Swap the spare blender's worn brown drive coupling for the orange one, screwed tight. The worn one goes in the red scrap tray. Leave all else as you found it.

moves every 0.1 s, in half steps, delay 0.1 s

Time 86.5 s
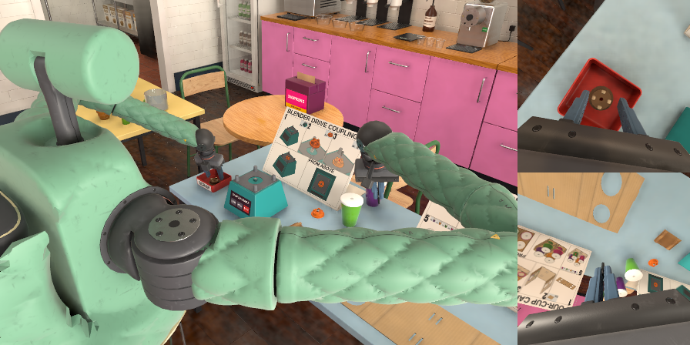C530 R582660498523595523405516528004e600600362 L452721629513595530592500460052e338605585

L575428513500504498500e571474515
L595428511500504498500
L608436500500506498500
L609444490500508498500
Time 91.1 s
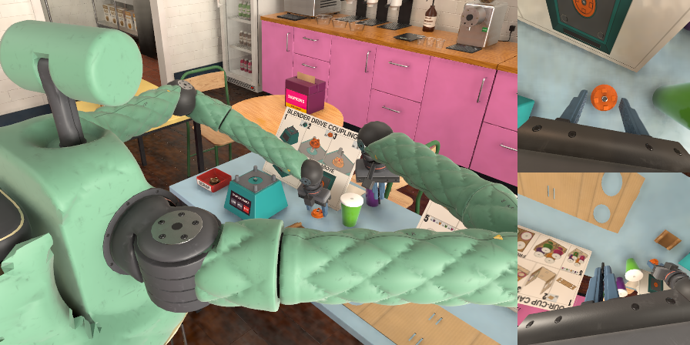C530 R582660498523595523405516528004e599599362 L552727572521594526579500439058e431614576

hold
L496496500500500498460
L498496500500500498460
L498496500500500500460
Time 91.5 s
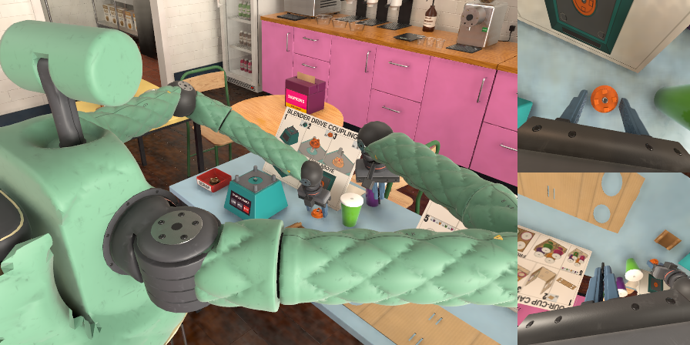C530 R582660498523595523405516528004e599599362 L552728572521594527579500439058e430614576

L498496500500500500460
L498496500500500500490e517506491
L496498500500500500490
L498496498500500500490
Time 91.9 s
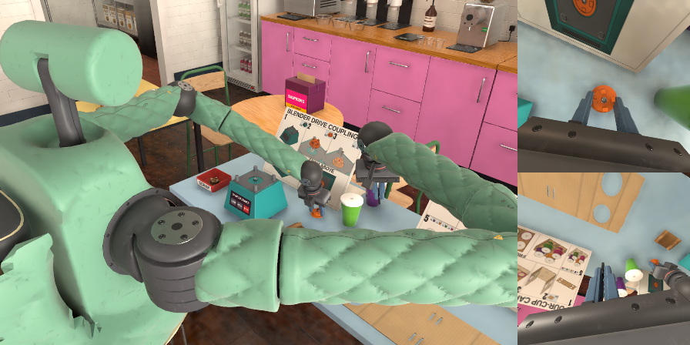C530 R582660498523595523405516528004e599599362 L552728572521594527579500439037e431614576

L496498498
hold
hold
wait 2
L498492500
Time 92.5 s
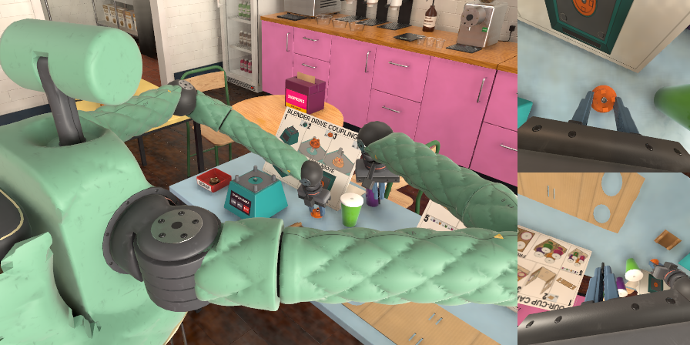C530 R582660498523595523405516528004e599599362 L552728572521594526579500439037e431613576

L496484500
L492464501
L488442501
L482416503500502500500
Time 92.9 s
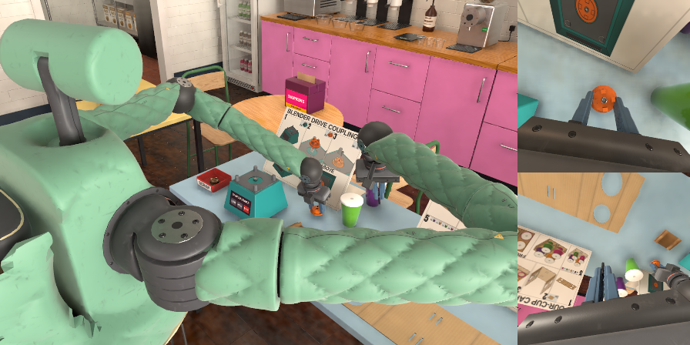C530 R582660498523595523405516528004e599599362 L551723572521594527579500439037e430611577

Re501504512 L476398504500506500500e475448512
L465386508500508500500e463440515
Re501512510 L455386507500510502500e453442517
L445388510500512502500e441444518
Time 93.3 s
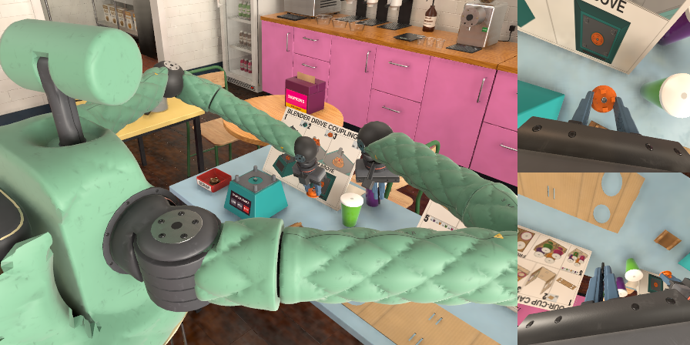C530 R582660498523595523405516528004e599599362 L546702573522594526576500436037e422599580

L437394511498514502500e433448517
L425402517498518500500e418454518
L412412518498522500500
L402434519500524500500
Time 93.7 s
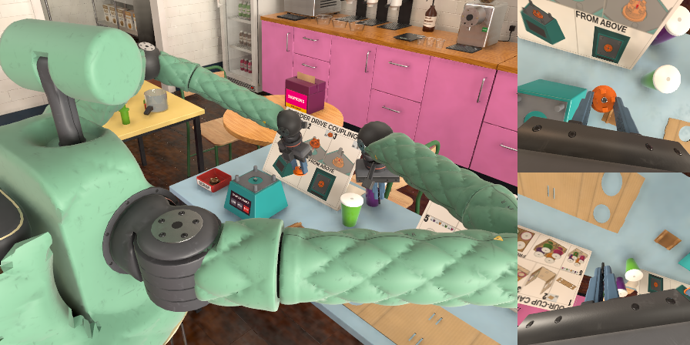C530 R582660498523595523405516528004e600600362 L532681576525594523568500427037e404585585

L394456520500524502500
L388484522500526502500e389502512
L390510522500524500500e395514508
L404538519500520500500e415528506
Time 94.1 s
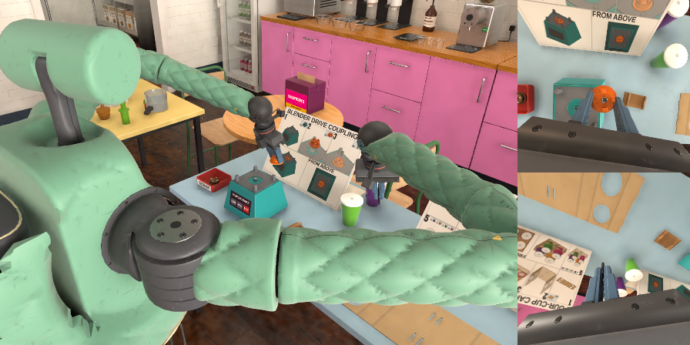C530 R582660498523595523405516528004e600600362 L511674580528594518554500416037e379581588

L421556516500516500500e433540505
L443560512500512500500e464536503
L461552507
L478538502500502500500
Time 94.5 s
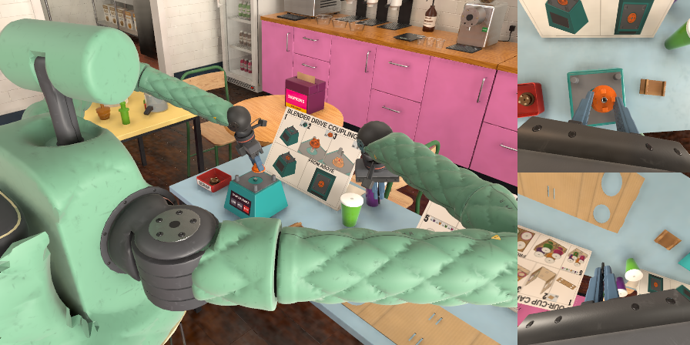C530 R582660498523595523405516528004e599600362 L496685583531594515545500411037e363587588

L486522501
L494506500
hold
hold
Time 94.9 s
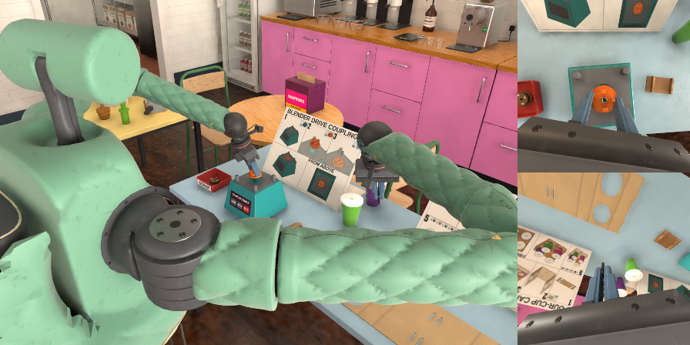C530 R582660498523595523405516528004e600600362 L494690583530594515545500411037e360590588

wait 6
L498498498
hold
hold
L498496498
hold
hold
hold
hold
hold
L498502498
L498506500
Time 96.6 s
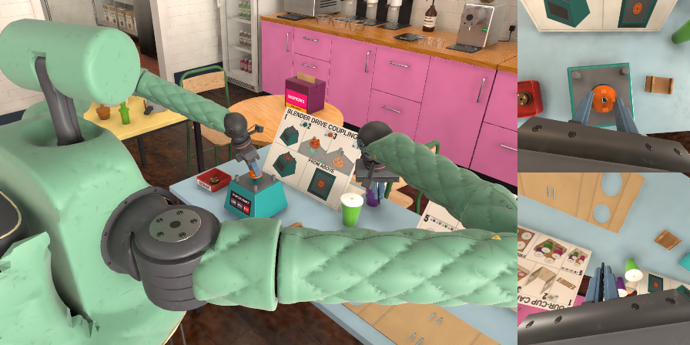C530 R582660498523595523405516528004e599600362 L494690583530594515545500411037e361590588

L498512500500502498500
L498516500
L498516498
L498514498
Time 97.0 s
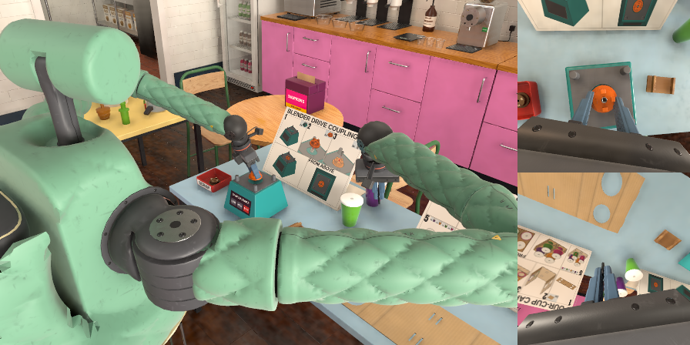C530 R582660498523595523405516528004e599600362 L494693583531594515544500410037e361592589

L498512498
L498512500
L500508500
L498504500
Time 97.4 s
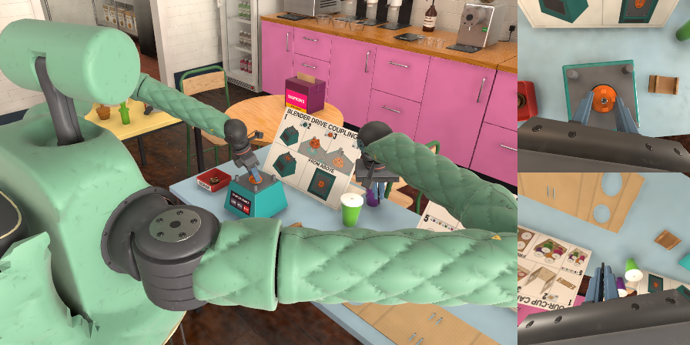C530 R582660498523595523405516528004e600600362 L494696583531594515544500410037e361593589

L498502498
hold
hold
L498502500500500500519
hold
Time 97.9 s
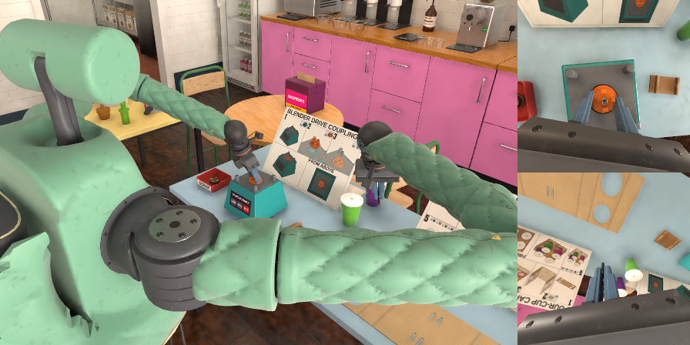C530 R582660498523595523405516528004e599600362 L494697583531594515544499410037e362594589

hold
hold
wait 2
L496494498e512496501
L494486498
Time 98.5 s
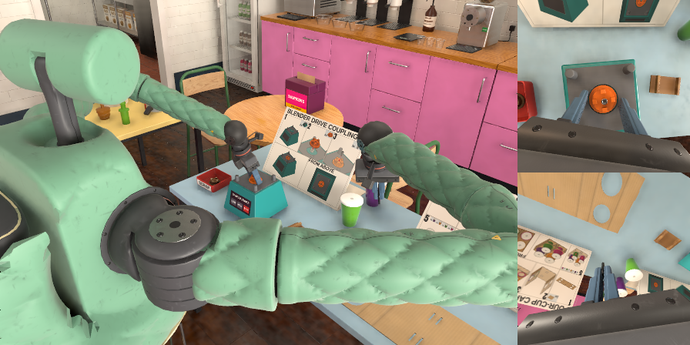C530 R582660498523595523405516528004e599600362 L494697583531594515544500410055e362594589

R492498505 L488468497502500500500
R483498513 L480452497502498502500
R466498530502498502500 L472432500504498502500
R448500548 L465420508506496504468e476462492
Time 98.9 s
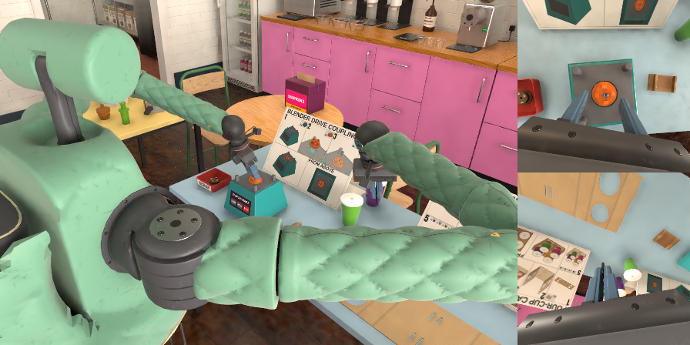C530 R580661500523595523405516528004e600600364 L492690583530594516545501411056e359591588

R431502567504498502500 L455420515506496506500e475460490
R420500582506498504500 L448420520505494508500
R413498588506496504500 L442430524505494508500
R411498590506496504500 L438440526506494506500
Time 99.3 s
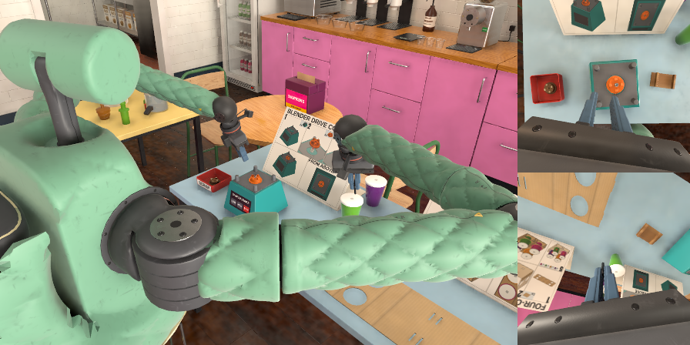C530 R566661514519595526404512527004e600601379 L482674586526594521548507412024e350583586

R411498588506496504500e484506615 L436450525504494506500e453490489
R414498584506496506500e482504613 L434458525502492504500e451490486
R412496586506496506500 L430466527502492504500e449494484
R414498584504496504500 L428472529504492504500
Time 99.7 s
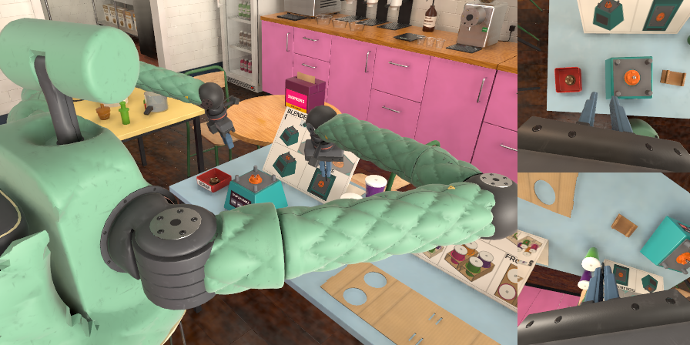C530 R547662533515594529403508524004e597601402 L469665592521595524552510415024e336579582

R416498584504496504500 L426476529504492504500
R416500584504496504500 L422480530502492504500
R414504584502496504500 L417482532502492504500e437512477
R414506584502496504500 L413486532504492504500
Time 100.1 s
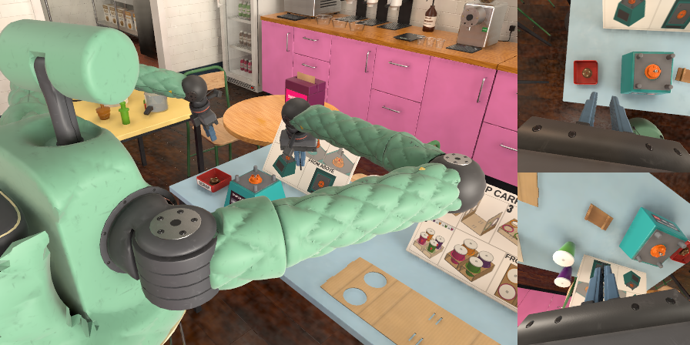C530 R529662551512594531402505522004e591603424 L453661599517595527556513418024e321582577

R416512584502496506500 L411486534504492506500
R418518580500496506500 L407490535502492506500
R420526574492498505500 L409488536502494506500
R425534569486498505500 L407488535502494506500e440524468
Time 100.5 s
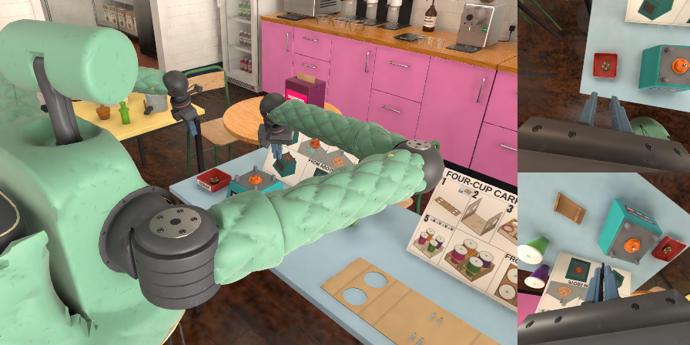C530 R511666569507595530402501519004e580606445 L434659607513595529560516421024e305587570

R432542559477498506500 L409486534502494504500e444522466
R440548548471498508500 L418484530502494504500
R454546533469498508500 L432484525502496504500
R468536522475500506500 L449486518
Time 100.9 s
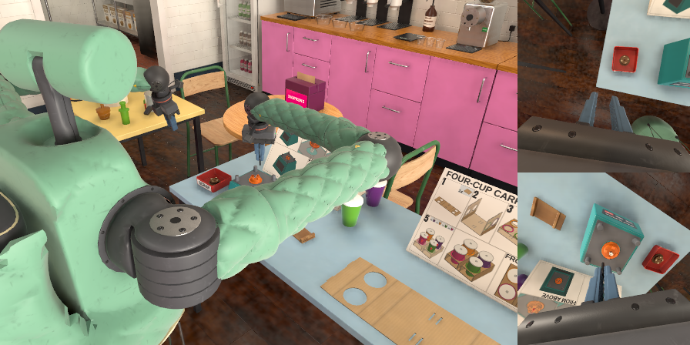C530 R497676581502599512402500518004e566611465 L415656614509595531562519424024e291593561

R483526511484500503500 L467488510
R490516503490500501500 L482490505
R496504500 L492492501
R500498498498500500500
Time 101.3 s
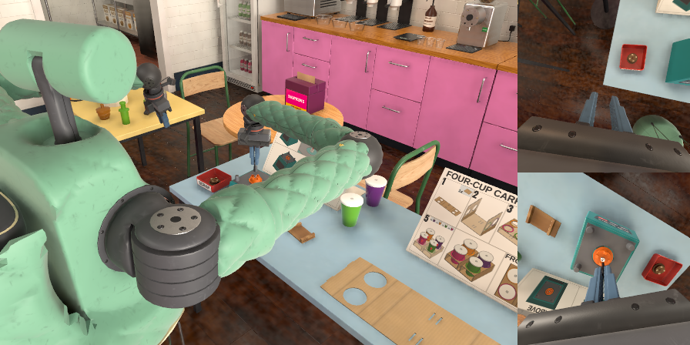C530 R494681584500600500402500518004e557614473 L409655617508595531562519424024e285597558

R500496498
hold
hold
hold
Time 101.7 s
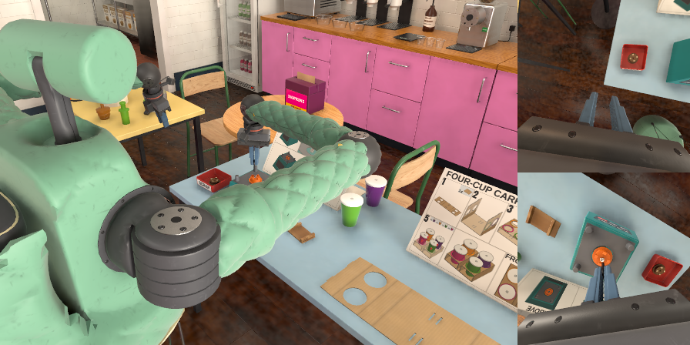C530 R493681584500600500402500517004e556614474 L409655617508595531562519424024e285597557

L500496496
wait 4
R500496496 L500496496
R502496494 L502496494
R504496494
hold
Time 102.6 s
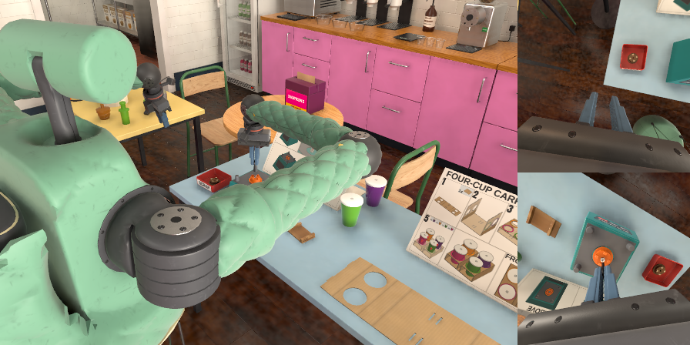C530 R494681584500600500402500518004e557614474 L409655617508595531562519424024e285597557

hold
hold
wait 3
R500502498
R500508498
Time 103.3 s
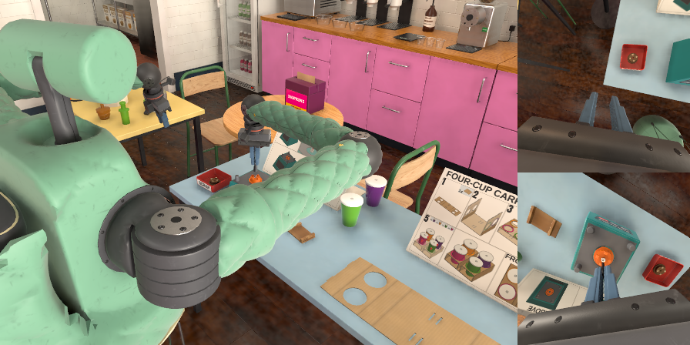C530 R494681584500600500402500518004e557614474 L409655617508595531562519424024e285597557

R500516500
R500520500
R500518498
R500512498502502500500
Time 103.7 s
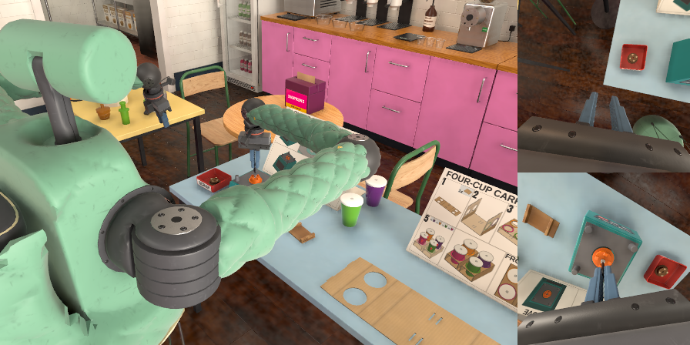C530 R494685585500600500402500517004e556616474 L409655617508595531562519424024e285597557

R500508498
R500508496
R500504496
R500506498 L500496498
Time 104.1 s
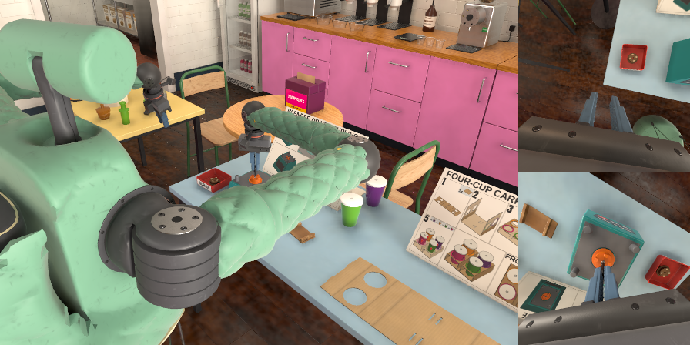C530 R494687585500600500402500518004e556617474 L409655616508595531562520424024e285597557

R500504498
hold
hold
R500500498500522500500
R502500496500550500500
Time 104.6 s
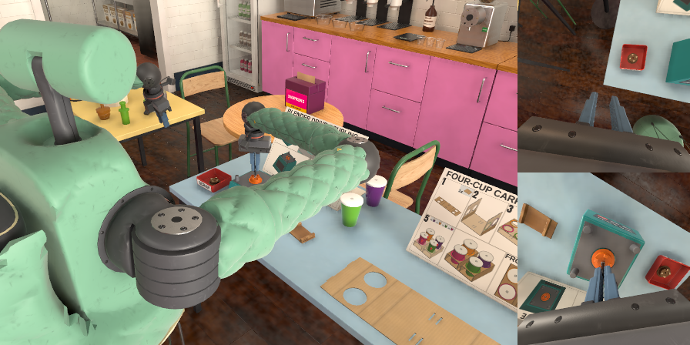C530 R494688585500600500402500518004e556618474 L409655617508595531562519424024e285597557

R502500496502578500500
R504500494502600500500
R504500494500610500500
R503500492500616502500
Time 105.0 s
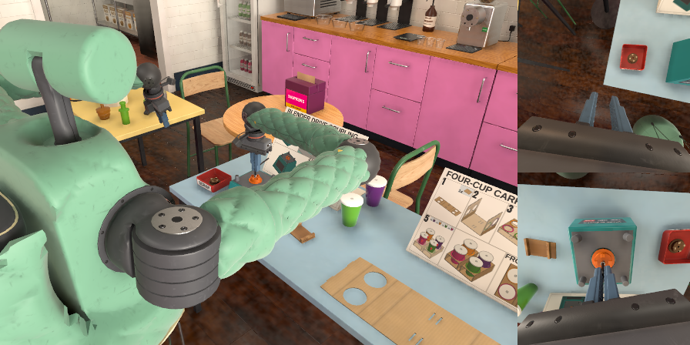C530 R495688584500600500423500564004e557619474 L409655617508595531562519424024e285597557

R503500492502612500500
R501500492502614500500
R499500492500614500500
R499500492500612500500
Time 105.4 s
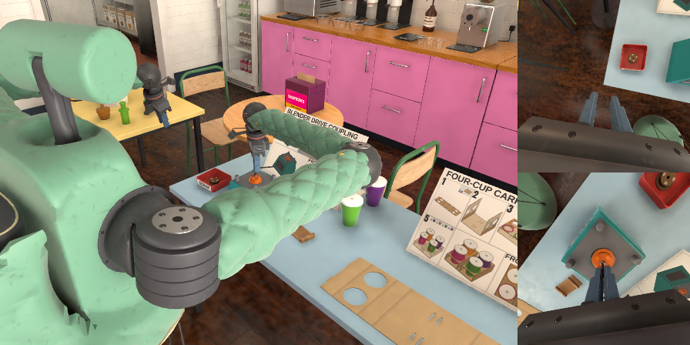C530 R495688583500600500495500600004e557621473 L409655617508595531562519424024e285597557

R497500492500612500500
R497500492502614502500
R494500494502614502500
R494500494500616500500
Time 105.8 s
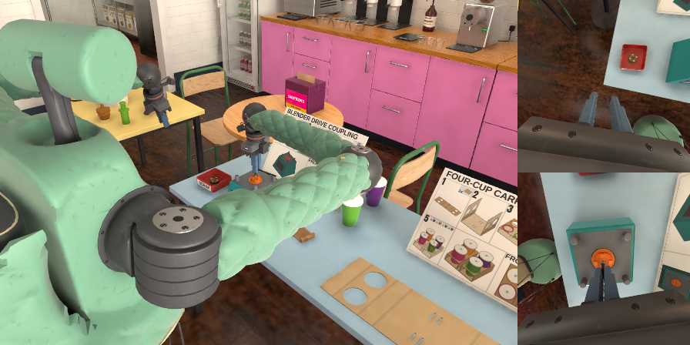C530 R495688582500600500568500573004e558623472 L409655617508595531562519424024e285597557

R494500496498616500500
R494500498500616500500
R494500498502614500500
R494500500502614500500
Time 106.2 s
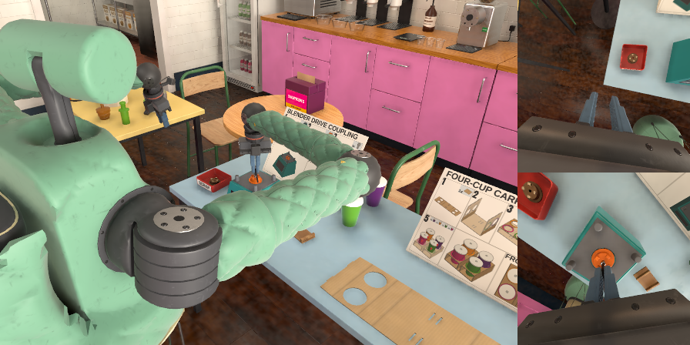C530 R494688582500600500600500499004e557626472 L409655617508595531562519424024e285597557

R494500500500616502500
R496500502500612502500
R496500502500614500500
R498500502502614500500
